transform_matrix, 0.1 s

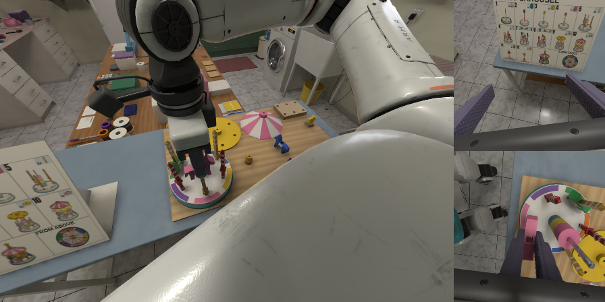R 318 -109 203, 0 0 -100, 94 -33 0, 17. L 234 420 351, 65 0 -76, 0 -100 0, 128. Base. Head -37 52. Camera 130 -46 497, 49 -38 -78, -61 -80 0
right matrix: 0.329 0.944 -0.002 0.318 0.944 -0.329 -0.001 -0.109 -0.001 -0.002 -1.000 0.203; gripper: 0.017
left matrix: 0.764 -0.002 0.645 0.234 -0.002 -1.000 -0.002 0.420 0.645 0.000 -0.764 0.351; gripper: 0.128
base: 0.000 0.000 0.000
head: -0.651 0.901

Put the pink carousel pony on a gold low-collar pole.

right matrix: 0.329 0.944 -0.001 0.318 0.944 -0.329 0.000 -0.109 -0.001 -0.001 -1.000 0.198; gripper: 0.000
head: -0.649 0.901
